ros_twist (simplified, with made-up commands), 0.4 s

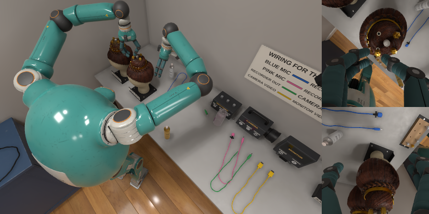R 496 -147 281, -1 20 -98, -100 -6 0, 122, tips 0 -70 145, 12 69 146, -12 70 146. L 455 24 349, 0 0 -100, 39 -92 0, 21, tips 0 20 146, 12 -18 147, -12 -18 147. Base. Camera -142 -478 948, 48 27 -84, 44 -90 -4

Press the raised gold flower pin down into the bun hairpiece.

right_twist: {linear: {x: 0.000, y: 0.000, z: 0.000}, angular: {x: 0.00, y: 0.00, z: 0.00}}
right_gripper: {position: 0.122}
right_thumb: {thumb_x: 0.000, thumb_y: 0.000, thumb_z: 0.000}
right_index: {index_x: 0.000, index_y: 0.000, index_z: 0.000}
right_middle: {middle_x: 0.000, middle_y: 0.000, middle_z: 0.000}
left_twist: {linear: {x: -0.012, y: 0.032, z: -0.016}, angular: {x: 0.00, y: 0.00, z: 0.00}}
left_gripper: {position: 0.021}
left_thumb: {thumb_x: 0.000, thumb_y: 0.000, thumb_z: 0.000}
left_index: {index_x: 0.000, index_y: 0.000, index_z: 0.000}
left_middle: {middle_x: 0.000, middle_y: 0.000, middle_z: 0.000}
cmd_vel: {linear: {x: 0.000, y: 0.000}, angular: {z: 0.000}}
